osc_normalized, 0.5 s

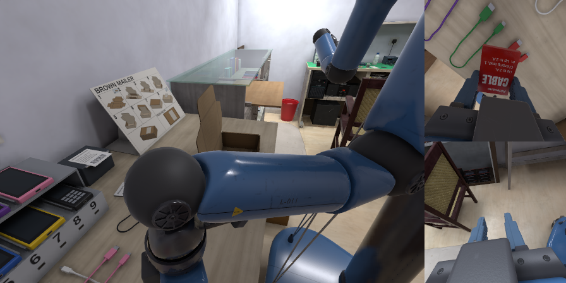R 7 -664 1058, -78 -11 -62, -15 99 0, 34. L 364 455 912, 0 0 -100, 63 -78 0, 56. Base. Camera 266 567 1266, 34 -79 -51, -93 -37 -3

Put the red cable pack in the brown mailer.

[0.000, 0.000, 0.000, 0.000, 0.000, 0.000, 0.27, 0.047, -0.667, 0.028, 0.008, 0.000, -0.307, -0.09, 0.000, 0.000, 0.000]
